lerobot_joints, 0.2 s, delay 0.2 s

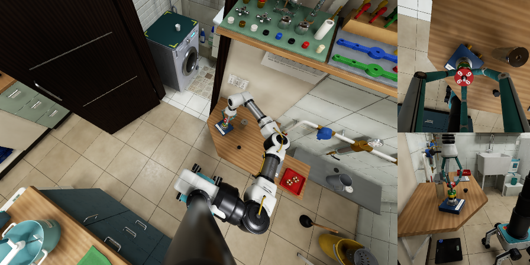R joints 78 9 -90 61 -100 83 -20, 586 64 937, 0 0 -100, -30 -96 0, 38, tips 0 -25 198, 23 14 198, -21 13 198. Torso joints 477. Base. Camera 28 22 1976, 31 18 -93, 48 -88 0
{"j1.pos": 77.6, "j2.pos": 9.5, "j3.pos": -89.8, "j4.pos": 61.5, "j5.pos": -100.2, "j6.pos": 82.6, "j7.pos": -20.2, "grip.pos": 22, "thumb_x.pos": 0.0, "thumb_y.pos": -25.1, "thumb_z.pos": 197.6, "index_x.pos": 22.8, "index_y.pos": 13.7, "index_z.pos": 198.5, "middle_x.pos": -20.9, "middle_y.pos": 13.1, "middle_z.pos": 198.1, "t1.pos": 476.7, "forward.pos": 0.0, "left.pos": 0.0, "turn_left.pos": 0.0}

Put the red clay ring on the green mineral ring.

{"j1.pos": 75.4, "j2.pos": 8.7, "j3.pos": -90.8, "j4.pos": 59.4, "j5.pos": -101.4, "j6.pos": 80.1, "j7.pos": -21.0, "grip.pos": 21, "thumb_x.pos": 0.0, "thumb_y.pos": -26.1, "thumb_z.pos": 197.1, "index_x.pos": 23.6, "index_y.pos": 14.6, "index_z.pos": 198.6, "middle_x.pos": -22.1, "middle_y.pos": 13.6, "middle_z.pos": 198.2, "t1.pos": 476.7, "forward.pos": 0.0, "left.pos": 0.0, "turn_left.pos": 0.0}
